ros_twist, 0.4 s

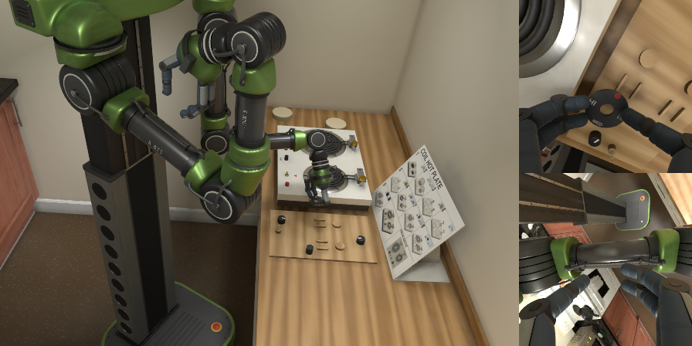R 302 -214 1597, -47 -1 -88, 88 0 -47, 40, tips 0 -29 145, 12 28 146, -12 28 146. L 406 390 947, -2 1 -100, 81 -58 -2, 37, tips 0 27 129, 12 -26 130, -12 -27 131. Base. Camera 830 -824 2049, -38 69 -62, 85 52 6

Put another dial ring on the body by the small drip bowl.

right_twist: {linear: {x: 0.000, y: 0.000, z: 0.000}, angular: {x: 0.00, y: 0.00, z: 0.00}}
right_gripper: {position: 0.040}
right_thumb: {thumb_x: 0.000, thumb_y: 0.000, thumb_z: 0.000}
right_index: {index_x: 0.000, index_y: 0.000, index_z: 0.000}
right_middle: {middle_x: 0.000, middle_y: 0.000, middle_z: 0.000}
left_twist: {linear: {x: -0.235, y: 0.122, z: 0.034}, angular: {x: -0.01, y: 0.00, z: 0.10}}
left_gripper: {position: 0.022}
left_thumb: {thumb_x: 0.000, thumb_y: 0.000, thumb_z: 0.000}
left_index: {index_x: 0.000, index_y: 0.000, index_z: 0.000}
left_middle: {middle_x: 0.000, middle_y: 0.000, middle_z: 0.000}
cmd_vel: {linear: {x: 0.000, y: 0.000}, angular: {z: 0.000}}
